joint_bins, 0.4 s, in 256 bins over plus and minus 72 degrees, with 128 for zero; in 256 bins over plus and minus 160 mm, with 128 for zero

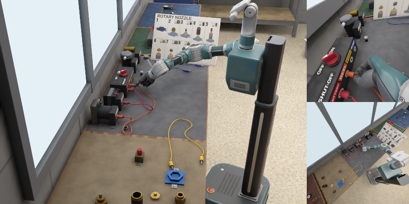R joints 75 1 -84 82 29 -96 169, 630 152 40, 60 45 -66, 32 -89 -31, 0, tips 14 40 123, 16 55 126, 7 45 63, -10 43 56, -22 42 50. Torso joints 616. Base. Camera -375 1872 1128, 39 -76 -52, -89 -46 0

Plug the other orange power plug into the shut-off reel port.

128 129 128 131 128 126 129 0 128 128 128 128 128 128 128 128 128 128 128 128 128 128 128 128 128 128 128
